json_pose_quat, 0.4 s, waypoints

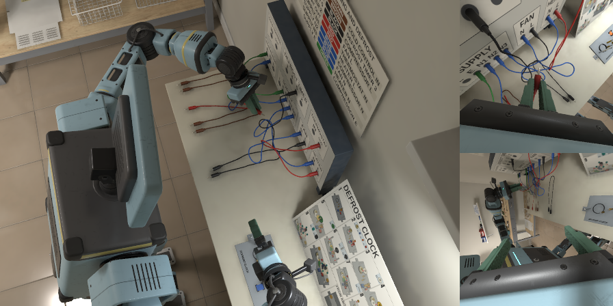R 407 -232 388, 2 84 -55, 23 -54 -81, 110. L 549 236 222, 28 -40 -87, -81 -59 1, 11. Base. Camera 257 -527 1623, 10 41 -91, 96 -29 -2
{"right": {"position": [0.407, -0.232, 0.388], "rotation": [0.472, -0.874, -0.098, -0.062], "gripper": 0.110}, "left": {"position": [0.549, 0.236, 0.222], "rotation": [0.119, 0.863, -0.437, 0.224], "gripper": 0.011}, "base": [0.000, 0.000, 0.000]}

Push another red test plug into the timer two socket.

{"left": {"position": [0.598, 0.207, 0.264], "rotation": [0.050, 0.953, -0.159, 0.251], "gripper": 0.000}}
